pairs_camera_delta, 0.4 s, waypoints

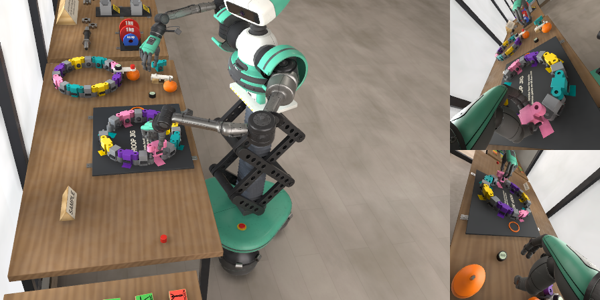R -346 -396 2170, -10 79 61, -44 51 -74, 44, tips 15 17 124, 23 76 125, 6 76 125, -10 40 66, -22 39 59. L -264 -25 1778, -9 78 62, 56 55 -62, 30, tips 15 -24 124, 24 -69 125, 6 -69 125, -10 -42 56, -22 -42 51. Base. Camera 1187, 8 -78 -62

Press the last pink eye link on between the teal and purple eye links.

R: position x=+0 y=+0 z=+0 rotation rx=+0.1 ry=+0.5 rz=-0.3 grip=+1 thumb thumb_x=+0 thumb_y=+0 thumb_z=+0 index index_x=+0 index_y=-1 index_z=+0 middle middle_x=+0 middle_y=+0 middle_z=+0 ring ring_x=+0 ring_y=+0 ring_z=+0 little little_x=+1 little_y=+0 little_z=-1 | L: position x=+0 y=+14 z=+10 rotation rx=-0.6 ry=-0.2 rz=+0.2 grip=-15 thumb thumb_x=+2 thumb_y=-22 thumb_z=-6 index index_x=-1 index_y=+12 index_z=-3 middle middle_x=+0 middle_y=+12 middle_z=-4 ring ring_x=+0 ring_y=+0 ring_z=+0 little little_x=+0 little_y=+0 little_z=+0 | base forward=+0 left=+0 turn_left=+0.0
